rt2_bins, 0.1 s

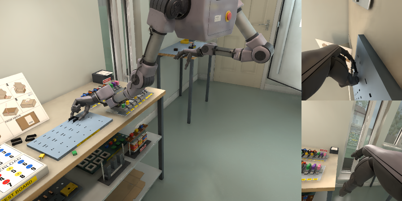R 316 -239 211, 45 38 -81, 89 -17 42, 96, tips 15 -12 123, 26 105 124, 5 106 125, -16 106 122, -40 102 103. L 491 479 29, -21 79 -58, -93 -35 -14, 29, tips 14 -16 124, 23 -76 126, 5 -43 74, -11 -40 66, -27 -38 59. Base. Camera -602 945 655, 65 -63 -44, -71 -71 -3

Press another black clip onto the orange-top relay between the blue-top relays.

0 128 128 128 128 128 128 0 128 128 128 128 128 128 128 128 128 128 128 128 128 128 128 128 128 128 128 128 128 197 128 128 128 128 128 128 128 128 128 128 128 128 128 128 128 128 128 128
